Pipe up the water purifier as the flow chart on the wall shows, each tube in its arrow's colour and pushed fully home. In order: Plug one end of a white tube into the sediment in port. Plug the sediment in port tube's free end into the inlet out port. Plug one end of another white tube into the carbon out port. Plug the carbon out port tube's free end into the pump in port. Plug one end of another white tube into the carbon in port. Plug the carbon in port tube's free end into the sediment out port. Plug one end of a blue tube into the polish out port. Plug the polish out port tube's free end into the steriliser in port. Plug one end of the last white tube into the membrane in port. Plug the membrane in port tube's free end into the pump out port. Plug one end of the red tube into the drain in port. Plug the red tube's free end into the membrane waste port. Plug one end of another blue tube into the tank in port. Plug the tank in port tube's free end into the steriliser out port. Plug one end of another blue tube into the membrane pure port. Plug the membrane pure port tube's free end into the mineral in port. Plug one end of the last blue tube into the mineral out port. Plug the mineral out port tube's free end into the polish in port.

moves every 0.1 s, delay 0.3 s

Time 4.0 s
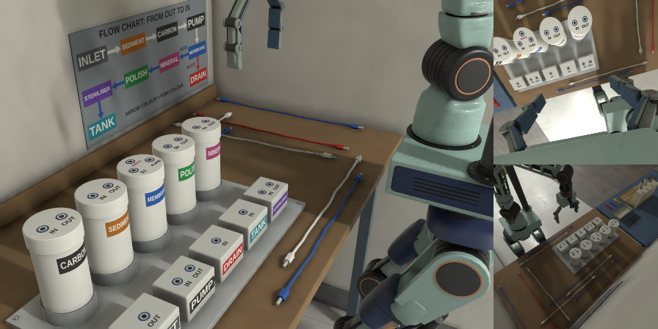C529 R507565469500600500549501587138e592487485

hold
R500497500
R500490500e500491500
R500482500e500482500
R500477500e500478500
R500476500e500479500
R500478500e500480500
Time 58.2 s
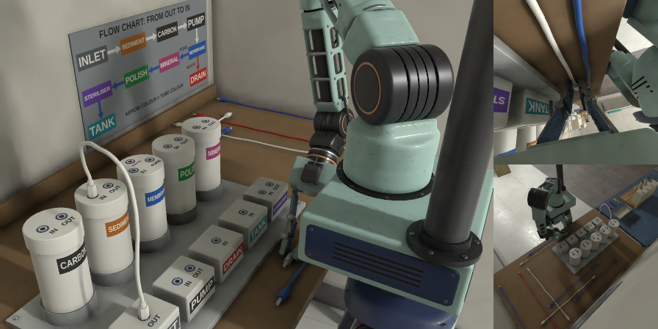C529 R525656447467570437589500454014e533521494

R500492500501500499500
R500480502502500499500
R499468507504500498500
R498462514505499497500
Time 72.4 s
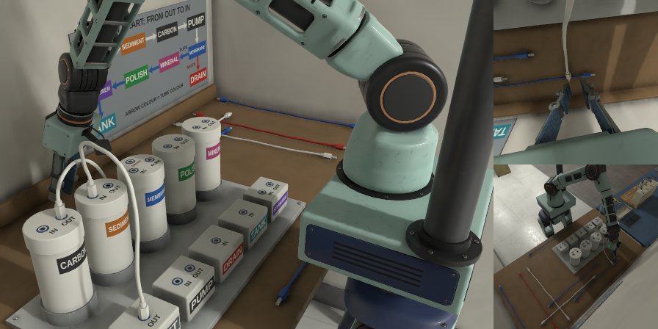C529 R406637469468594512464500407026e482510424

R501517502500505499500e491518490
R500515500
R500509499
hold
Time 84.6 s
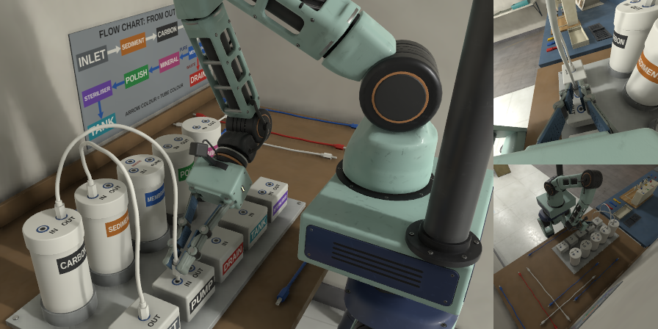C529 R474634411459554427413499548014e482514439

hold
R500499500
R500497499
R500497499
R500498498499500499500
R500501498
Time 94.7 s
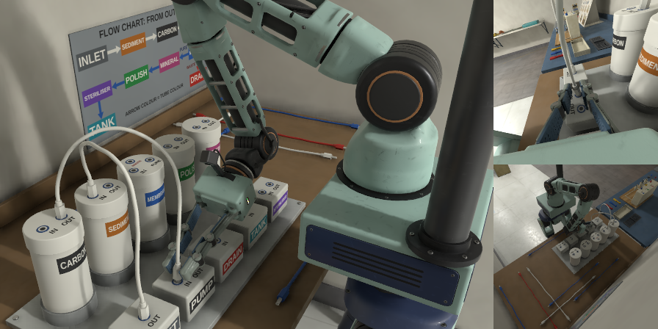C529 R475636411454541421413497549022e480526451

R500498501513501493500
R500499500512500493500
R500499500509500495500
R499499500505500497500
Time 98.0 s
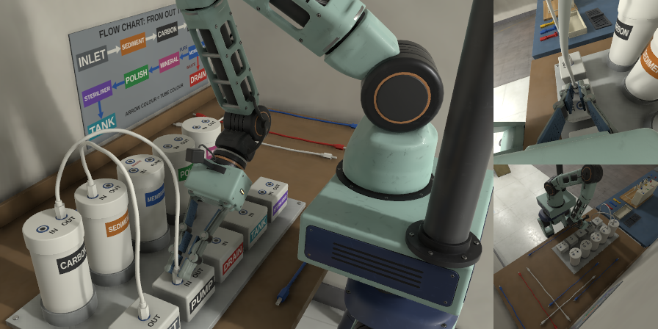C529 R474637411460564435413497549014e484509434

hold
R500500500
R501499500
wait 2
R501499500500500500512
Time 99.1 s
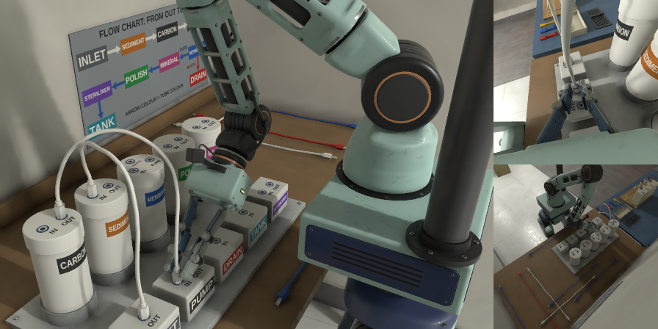C529 R475637411460565435413496549019e484509434

R516493518498498501500
R526494516495494502500e500511524
R534494514491489503500e497520531
R540492515488484504500e498526537
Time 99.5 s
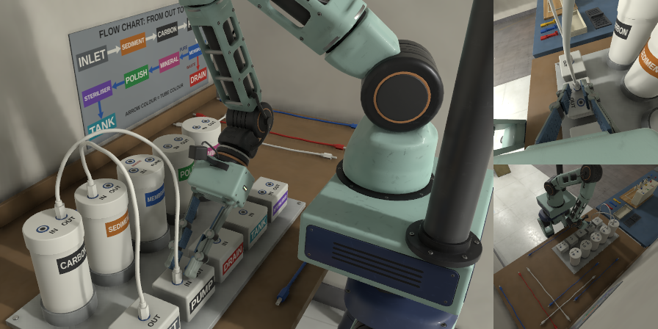C529 R476635413460565435413496549026e485508436

R545489518488481504500e500524534
R547487520490479503500
R545484522491476501500
R543481526492474500500
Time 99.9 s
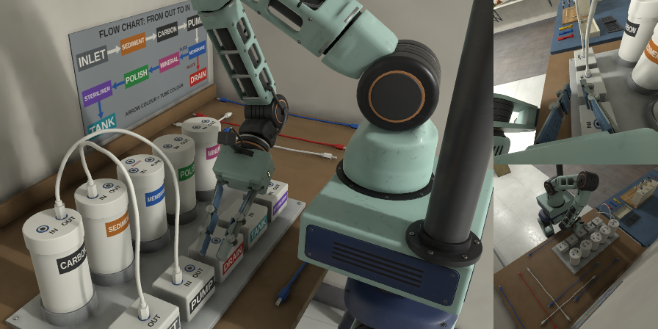C529 R488633419466557425408497539026e485515449

R537479529495472499500
R531476531497470499500
R522474533499469499500
R512473535502468500500
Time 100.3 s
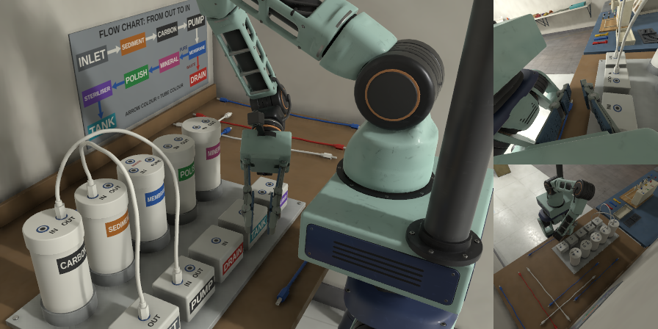C529 R510625430496543410400497503026e486520457

R502473536505467502500
R493473536507467503500
R484474537508467506500
R476476535509468509500
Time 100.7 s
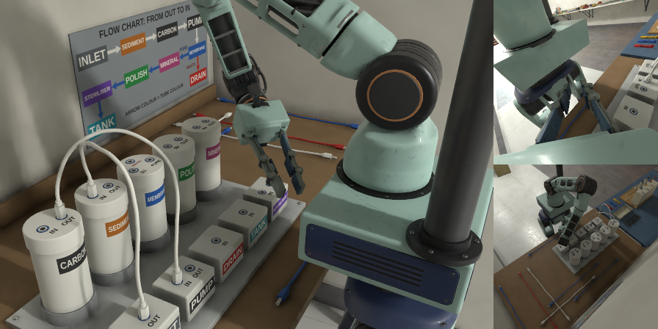C529 R520616442531542415406498465026e485516450

R471478535509470511500
R467481534508471513500
R463485533507472515500
R461488532506474517500
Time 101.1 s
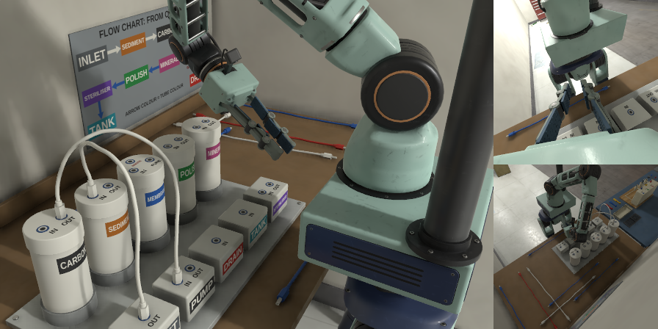C529 R515603460565556448438499422026e487504435

R459490532505475519500
R459493531503476520500
R458497531502477521500
R458500530500478521500
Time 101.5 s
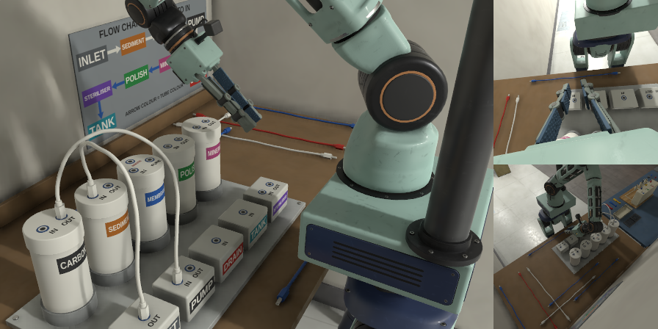C529 R500596474564575483475500403026e494495426

R458503530498479521500
R458506529496480521500
R460510528494481521500
R460512527493482521500
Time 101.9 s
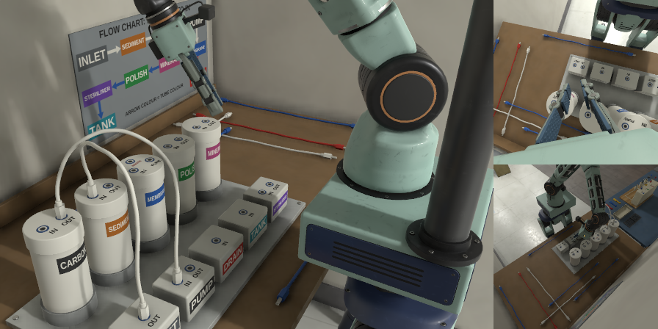C529 R482594488541591504509500400026e502488426

R462516527492482520500
R463520526491483519500
R464525525489484519500
R464530524487484518500
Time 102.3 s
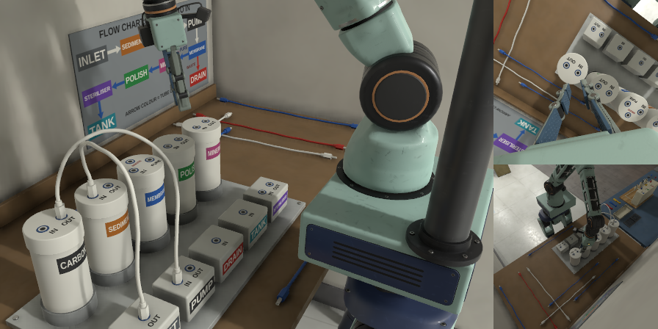C529 R464597500511599504537500407026e505488436

R466536524487483517500
R468541522487484516500
R472545519486485515500
R476549516487487513500
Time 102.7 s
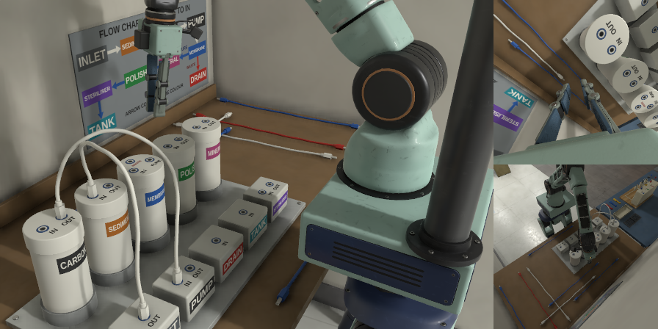C529 R450605510488599491557500418026e504498456

R483549512490489510500
R489546507492491507500
R493541504494493504500
R497536502497495503500
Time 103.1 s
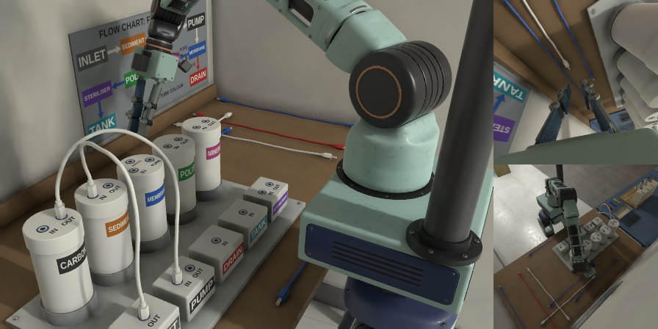C529 R437622519473591468576499435026e502525479

R499530500498497502500
R500523500
R499516500
R499509500
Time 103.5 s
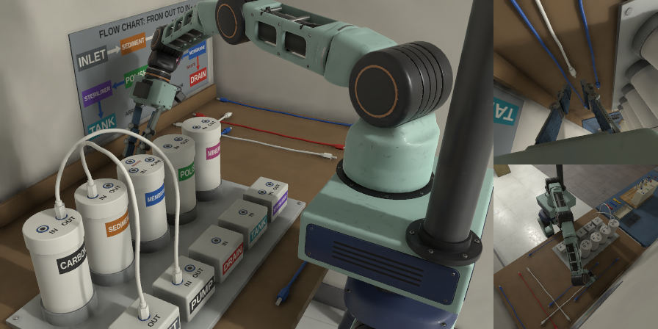C529 R432640523471585455584500446026e501554488

R500504500
hold
R500500500
hold
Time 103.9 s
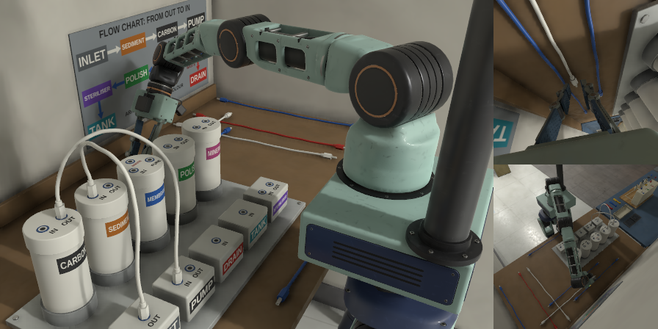C529 R432649523471584453585500447026e502564488

hold
R499501499503498498493
R498502499506496496500
R496502499507495496500
R497503500506496496500
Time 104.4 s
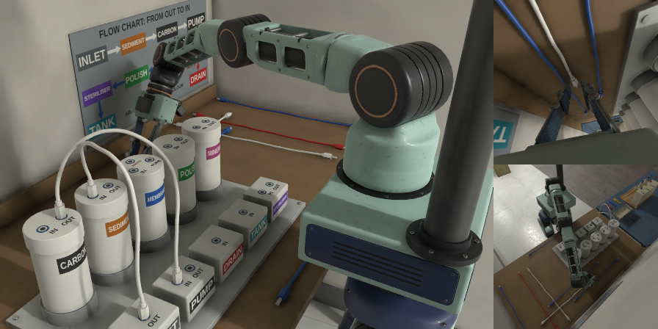C529 R432649523471584453585500447026e502564488

R499507500504498498500
R500511500
R500511500
R500509500
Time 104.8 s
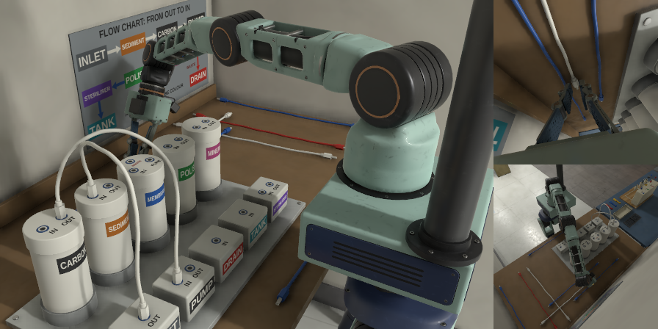C529 R431650522478589459588500452019e498562485

hold
R500503500
R500503500500500500481
hold
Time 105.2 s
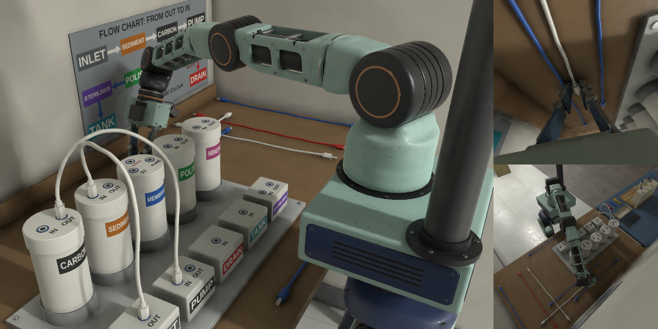C529 R431654522479589461588500453019e498564485

hold
hold
hold
hold
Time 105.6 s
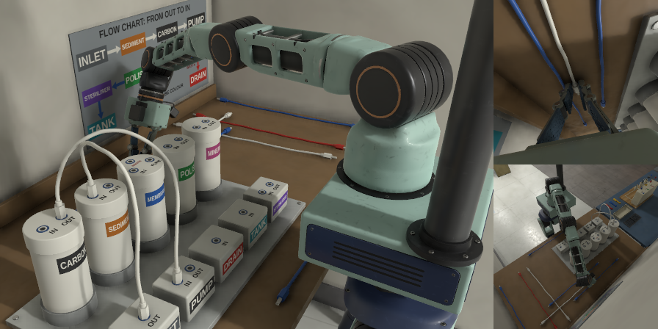C529 R431654522478589461588500453016e498564485

hold
hold
R500492500
R500480499500499499500
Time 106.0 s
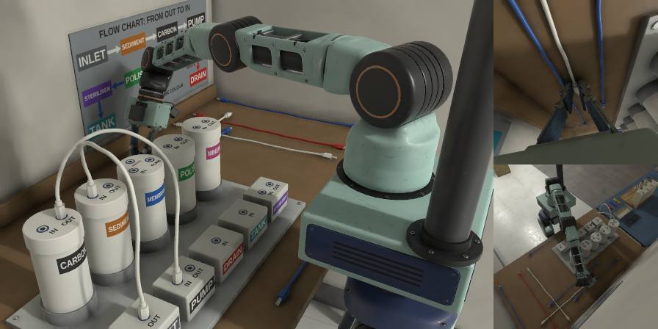C529 R431654522478589461588500453014e498564485

R498466496
R498459491501497499500
R496453481503495498500
R494451470505493497500
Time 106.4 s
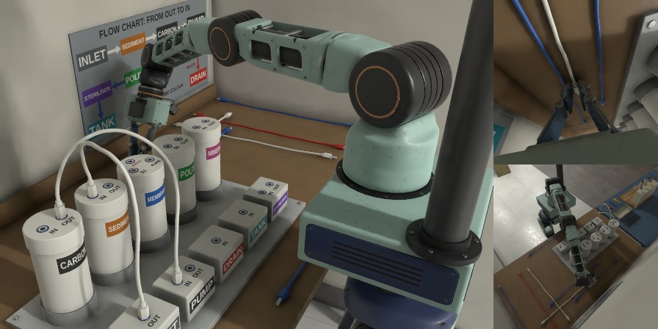C529 R431651522479589461588500453014e498560485

R490454458506492497500
R488457451506491497500
R487461446506490497500
R485464444506490497500
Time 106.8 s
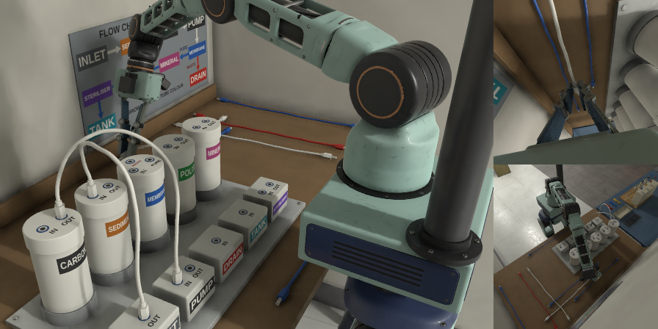C529 R429632514483592464591500459014e495537478

R484467443506490497500
R485468442506489498500
R486469443507489498500
R485468441509489498500
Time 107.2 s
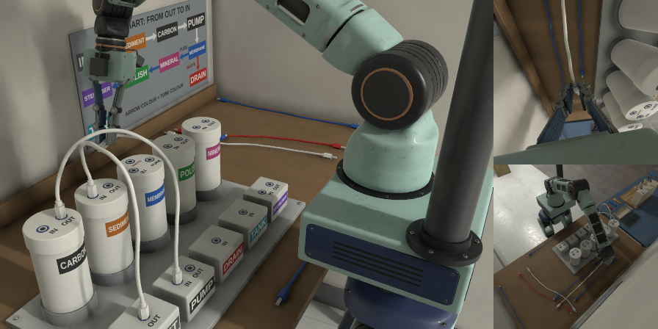C529 R424616495490595470595501470014e492515460

R486468441512489498500
R487469442516489498500
R489470445519489499500
R490471444521488500500
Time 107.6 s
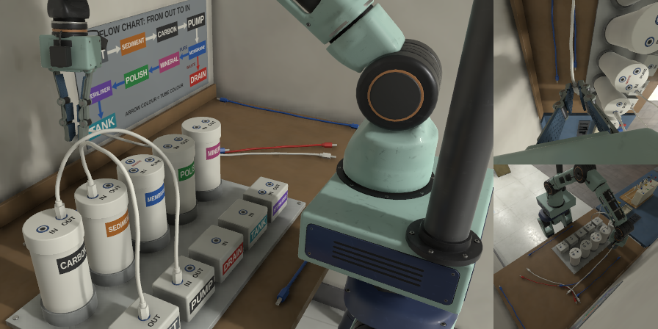C529 R417601467497598482599500487014e491502441

R493472445523488501500
R497473445524488502500
R501476447525487503500
R504480449526487505500
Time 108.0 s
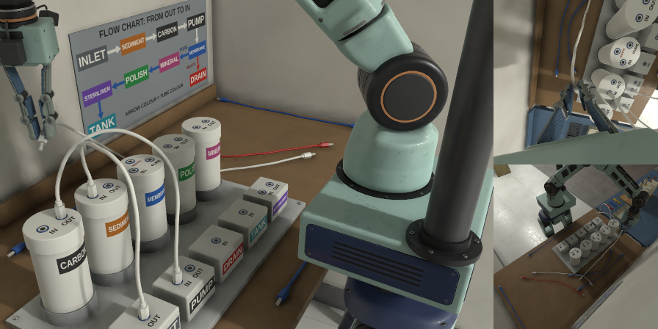C529 R413589445500600504600500502014e494494418

R509486453526487507500
R515493457526486508500
R521505464526486508500
R523516470525487509500
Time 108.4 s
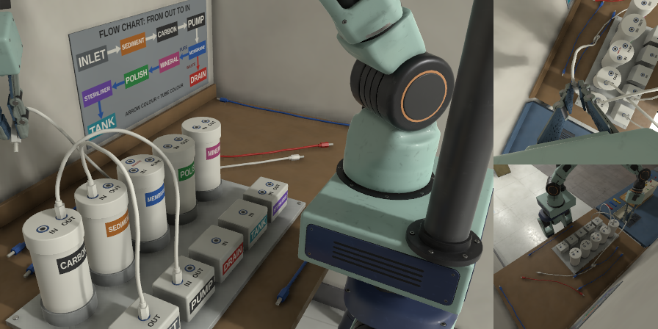C529 R413578419490590543597500522014e503489396

R521527479520489509500
R518534486516491508500
R513535494512494506500
R507533497508496505500
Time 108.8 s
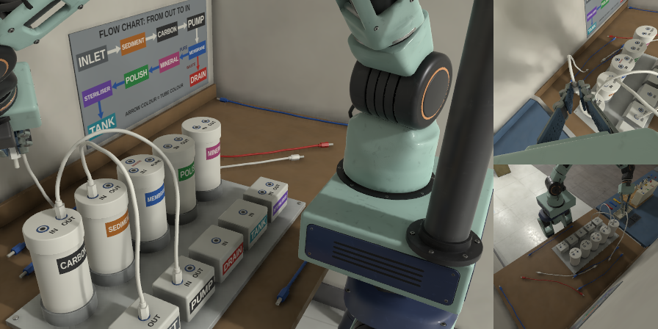C529 R421579403468565569591500542014e515490377

R503528499504498503500
R501522500
R501513501
hold
